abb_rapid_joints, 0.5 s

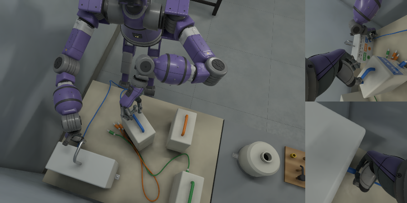R joints 91 21 -55 60 45 -95 132, 649 -170 820, 22 45 -86, -14 -86 -49, 0, tips 15 38 105, 19 54 108, 7 45 63, -10 42 56. L joints 118 41 -75 123 53 -84 22, 527 85 1047, 39 36 -85, -68 73 0, 31, tips 15 -24 124, 24 -70 125, 6 -70 125, -10 -40 66. Torso joints 394. Base. Camera 814 166 1840, -41 -2 -91, -16 99 5
T_ROB_R: MoveAbsJ [90.7,20.9,-54.9,59.5,44.9,-95.2,131.5], vmax, fine, tool0;
T_ROB_R: g_MoveTo 0.0;
T_ROB_R: Set_thumb [15.3,38.2,105.0];
T_ROB_R: Set_index [18.7,54.2,108.4];
T_ROB_R: Set_middle [6.7,44.7,62.9];
T_ROB_R: Set_ring [-9.9,41.9,56.3];
T_ROB_L: MoveAbsJ [117.8,40.9,-75.4,123.0,52.6,-84.3,22.1], vmax, fine, tool0;
T_ROB_L: g_MoveTo 30.8;
T_ROB_L: Set_thumb [15.3,-23.9,123.9];
T_ROB_L: Set_index [23.6,-69.8,125.1];
T_ROB_L: Set_middle [6.3,-69.6,125.1];
T_ROB_L: Set_ring [-10.1,-40.0,66.2];
Set_torso [393.7];
Set_base [0.0,0.0,0.0];

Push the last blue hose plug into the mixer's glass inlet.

T_ROB_R: MoveAbsJ [92.1,18.9,-55.0,54.6,44.5,-93.1,129.2], vmax, fine, tool0;
T_ROB_R: Set_thumb [20.9,61.9,88.1];
T_ROB_R: Set_index [24.8,28.8,87.9];
T_ROB_R: Set_middle [6.7,44.8,62.8];
T_ROB_R: Set_ring [-9.9,42.4,55.8];
T_ROB_L: MoveAbsJ [117.6,40.7,-75.5,122.4,52.6,-84.0,21.7], vmax, fine, tool0;
T_ROB_L: g_MoveTo 31.0;
T_ROB_L: Set_thumb [15.4,-23.8,123.9];
T_ROB_L: Set_index [23.6,-70.0,125.1];
T_ROB_L: Set_middle [6.3,-69.7,125.0];
T_ROB_L: Set_ring [-10.1,-40.3,66.9];
